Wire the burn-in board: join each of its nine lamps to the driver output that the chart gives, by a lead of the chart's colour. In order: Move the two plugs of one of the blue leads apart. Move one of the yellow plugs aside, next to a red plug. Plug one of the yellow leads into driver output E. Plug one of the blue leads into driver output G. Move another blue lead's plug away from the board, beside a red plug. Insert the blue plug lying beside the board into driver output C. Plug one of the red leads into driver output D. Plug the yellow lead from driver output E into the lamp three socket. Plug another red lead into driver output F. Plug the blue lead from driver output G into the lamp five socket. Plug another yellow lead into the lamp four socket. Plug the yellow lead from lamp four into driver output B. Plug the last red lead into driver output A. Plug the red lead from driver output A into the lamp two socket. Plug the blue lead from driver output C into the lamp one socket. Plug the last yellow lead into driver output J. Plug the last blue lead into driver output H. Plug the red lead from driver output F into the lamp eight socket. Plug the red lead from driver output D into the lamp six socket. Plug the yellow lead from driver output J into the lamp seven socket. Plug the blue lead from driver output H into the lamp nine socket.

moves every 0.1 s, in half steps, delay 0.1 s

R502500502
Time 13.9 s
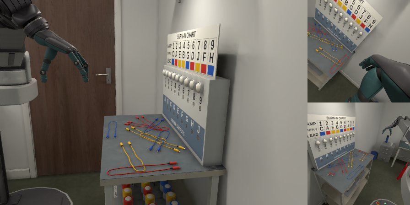C513 R437521416500600501597500526093t515490622i521603619m504605623r487605619l472601598e397476425

Rm500499500
Ri498500500m500485501r500493502l500498501
Ri496500500m500461494r500464501l501481507
Ri495500500m501443477r501442485l504457503
Rm502449466r503439464l509440482
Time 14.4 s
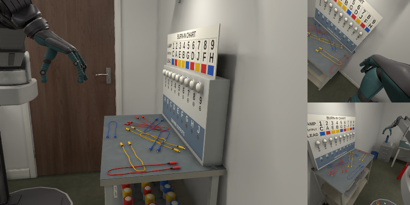C513 R437521416500600501597500526086t515490622i518603619m504577621r487582623l472590603e397477425

Rm502471471r504462462l509452467
Rm501489484r503484472
Rm501497494r501496488l502495487
Rr500499495l502498494
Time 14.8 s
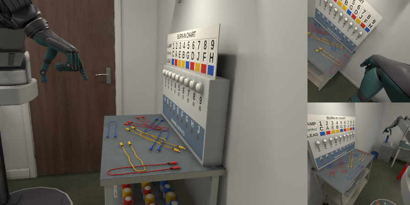C513 R437521416500600501597500526065t515490622i516603619m506537589r491532582l481534574e397477425

R508506514502500500500t500504500i499497501r500500497
R517518531504502502500t500508500i499494502m500500499
R528534551506502504500t500510500i500491503
R536544565510504504500t500510499i500490502
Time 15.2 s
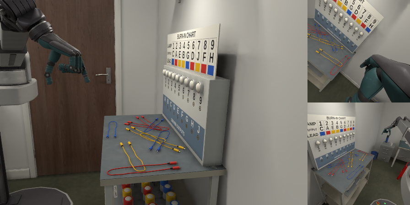C513 R439524420499600503597500525057t515496622i515599620m506536587r491532578l482532571e398478427

R536546567512504502500t500510496i500490497
R534544563510504502500t500511489i500490491
R525530545508502502500t500510487i500490486
R513512522t501510489i501490487
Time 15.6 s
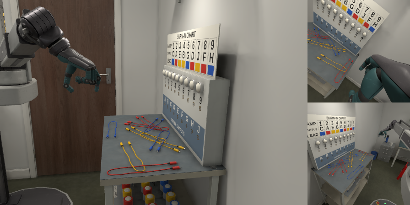C513 R446533433497599511597500523036t515510615i515585616m506536587r491532578l482532571e404487436

R502502506t501509493i501490492
Rt502510495i502490497
R502500502t501510497
Ri501495499
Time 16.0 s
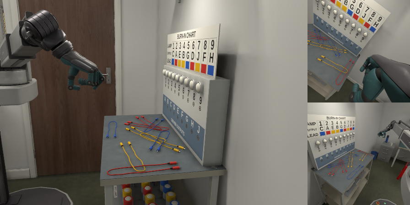C513 R446534435497599512597500523018t517522605i517572606m506536587r491532578l482532571e405489438

Rt500503499i500495499
R504500504i500496500
Rt500501500
R504500504t500502500i500499500
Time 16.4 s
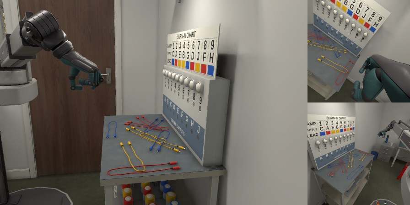C513 R446534435497599512597500523010t517527604i518567605m506536587r491532578l482532571e406489438

Rt500503499i501496498m500499499r500499498l501500499
Rt501500500i500499500m499500500r500500499l500501500
Rt500501500i500498500m499500500 B501499500
Rt500500501i499502501m500501501 B510495500
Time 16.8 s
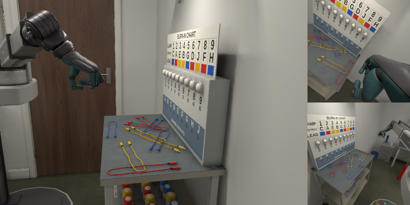C513 R447534435497599512597500523007t518529604i518565605m506536586r491531578l482532570e406489438

Ri500501500l501500501 B523489500
B536483500
B544479500
B546478499
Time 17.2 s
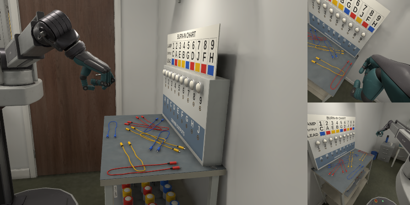C513 R459534433497599512597500523007t517529604i518566605m506537587r491532578l482532571e416489436

B541480499
B531486500
B516493500
hold
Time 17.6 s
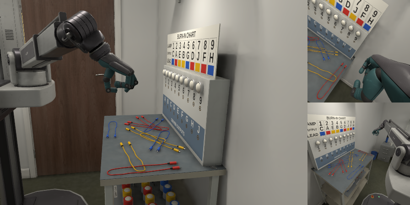C513 R476534429497599512597500523007t517529604i518566605m506537587r491532578l482532571e434489433

hold
hold
hold
hold
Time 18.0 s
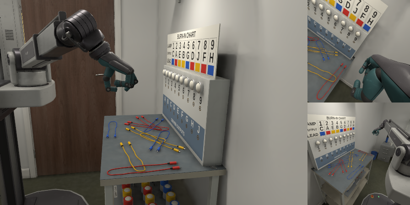C513 R475534429497599512597500523007t517529604i518566605m506537587r491532578l482532571e435489432

hold
hold
R511512520502500500500
R523526539506502502500
R534540559510504504500
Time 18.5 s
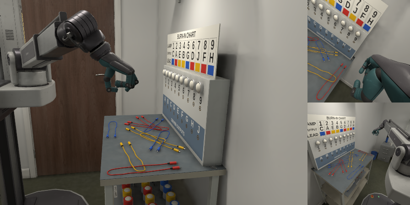C513 R476535431497599513597500523007t517529604i518566605m506537587r491532578l482532571e435490433

R538548569512504502500
R545558581512504502500
R547560589514504502500
R549564592516506503500
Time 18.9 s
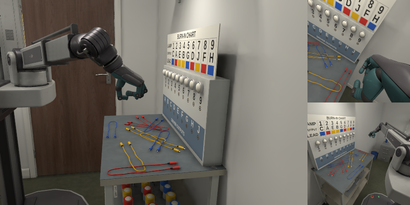C513 R484545445496598521598500520007t517529604i518566605m506537587r491532578l482532571e442499443

R551564590516506503500
R551564590516504501500
R549562590516504501500
R547562587514506502500
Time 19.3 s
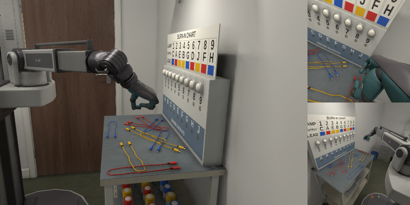C513 R494558464494595532599500517007t517529604i518566605m506537587r491532578l482532571e450512456

R545558581512506502500
R538548569512504500500
R530536553510502500500
R517520529
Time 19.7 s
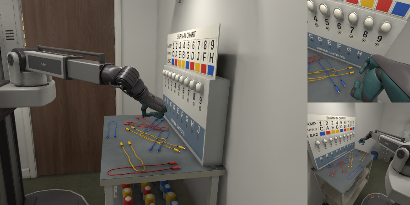C513 R503570481494591541599501513007t517529604i518566605m506537587r491532578l482532571e458524467

R506506510
hold
hold
hold
R498520512494510500500
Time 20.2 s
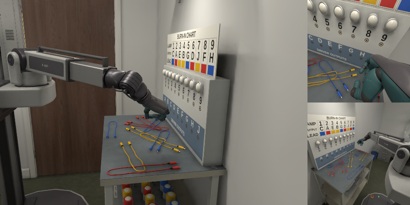C513 R505573485494590543599500513007t517529604i518566605m506537587r491532578l482532571e459527470

R493542524488520498500
R487560534480528499500
R483574541474532501500
R482588549468536503500
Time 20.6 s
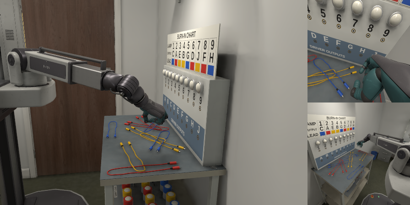C513 R503581489500593537600500500007t517529604i518566605m506537587r491532578l482532571e454532479

R482594549464538503500
R487588538470530503500
R493580524480518503500
R498566512488510502500
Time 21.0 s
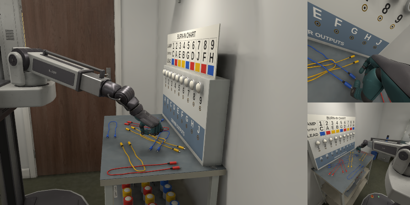C513 R500600497504599515597500476007t517529604i518566605m506537587r491532578l482532571e448544501

R500550506
R500528502
hold
hold
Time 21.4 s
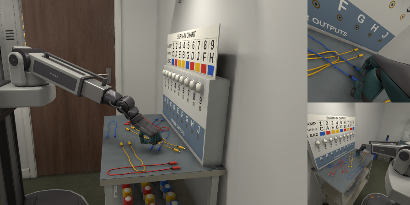C513 R499610499503599510596500471007t517529604i518566605m506537587r491532578l482532571e448553506

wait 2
R502502502
R504516502500500502500
R506528502t500501500
R504532502i500499500
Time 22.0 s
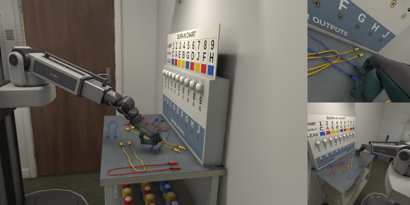C513 R499612499503599510596500472007t517529604i518566605m506537587r491532578l482532571e448554506

R502530500t500502500
R500526500t500502499i500498499
R500520500t501506498i501495498m500499497r500499497l501500498
R502518500t501513495i502488495m500498496r500499496l501499496
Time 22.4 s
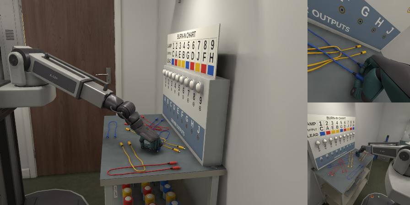C513 R500617499503599510596500471006t517530603i518565604m506537587r491532578l482532571e449558506

R502514500t502519492i503482491m500498496r500499496l502499496
R504510500t502519492i503485491m500498496r500499496l502499496
Rt501514496i501491495m500498496r500499496l502500496
R504512500t501509498i500495499m500499496r500499496l501499496
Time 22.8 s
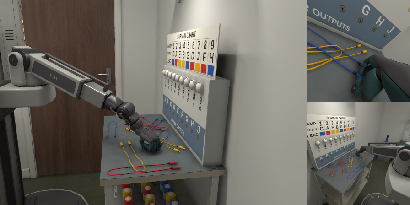C513 R499618499502599510596501471000t518535601i521557601m506535582r492531574l483531566e449559506

Rt500504500i499500502m500499496r500499496l501499496
Rt500500502i499503503m500499496r500499496l501499496
R504512500t500498502m500499496r500499496
Ri500502502r500500497l500501501
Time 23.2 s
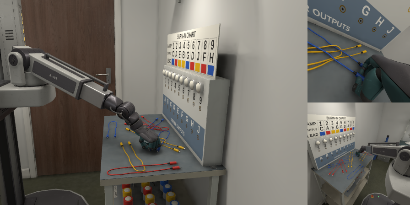C513 R499617499503599510596500471000t518537602i519559602m506533577r492529570l484530560e449559506

Rt500498502m500501502r500501500l500501504
Rt500498502i499503502m500501505r500501503l500501506
Rm500502506r499501504l500501506
Rm500502505r499501504l500501505
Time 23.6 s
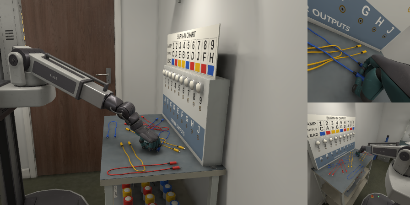C513 R500617499503599510596500471000t518536601i519559602m507533578r492530570l483531562e449559506

Rt500502501i500500501m500501502r500500501l500501503
R502512500t500504500i500498500m500499497r500499496l501500499
Rt501505499i501496499m500499496r500499496l501500496
Rm500499496r500499496
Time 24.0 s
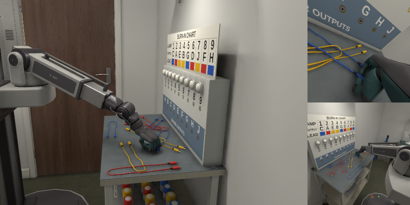C513 R499617499503599510596500471000t518537601i519559602m507534581r492530574l483531565e449559506

Rm500499496r500499496l501500496
Rm500499496r500499496l501500496
Rm500499496r500499496
Rm500499496r500500496l500500498
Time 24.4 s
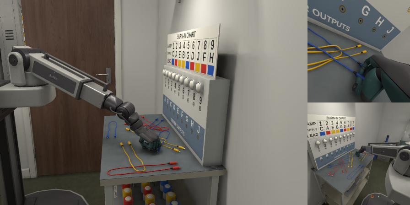C513 R499617499503599510596500471000t518538601i520559602m507533576r492529569l483531560e449559506

R502500500500498500500t500505499i500494498m500500496
R502494504500490502500t501511495i502488494m500500498
R500488508500478502500t501514492i503485491r500500497
R498482514500466500500t502516490i504483489m500500499l501500500
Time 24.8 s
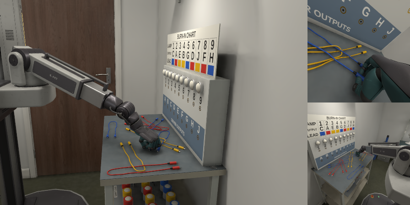C513 R499617499502599510597500474000t518538602i519559603m507533571r492529566l483531557e449558505

R495480518500456500500t502518489
R493486520500448502500t502519488
R493490522500442502500
R493494524502440500500
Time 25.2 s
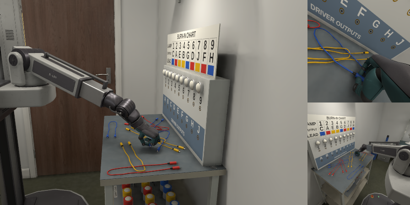C513 R498613503499600509600501504000t517538603i519557602m507532570r492529565l483531557e449555501

R493494524502440500500
R491496524502440502500
R491498524502440502500
R491500524500440502500
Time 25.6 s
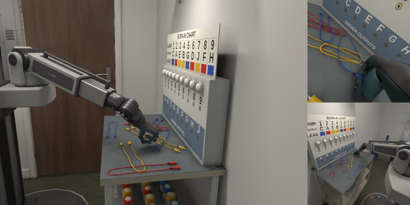C513 R496612508495600508589501546000t517538604i519557602m507532570r492529565l483531557e454554496

R493502524500440502500
R493502524502442502500
R491502524502442502500t504519486i503485490
R491506524500442502500
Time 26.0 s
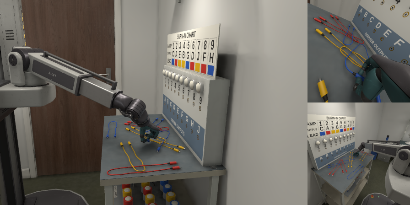C513 R494612513492600506561501579000t517538604i519557602m507532570r492529565l483531557e462555495

R493508524500444502500
R493510520500450502500
R495514516500460502500
R496518512500472502500
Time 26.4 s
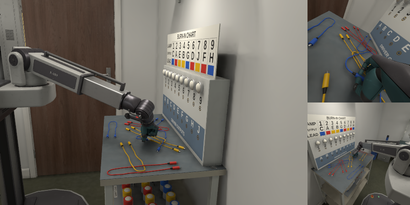C513 R492613518490600502525501597000t518538604i520557602m507532570r492529565l483531557e471556497

R498520508500482502500
R498512504
R500504502
hold
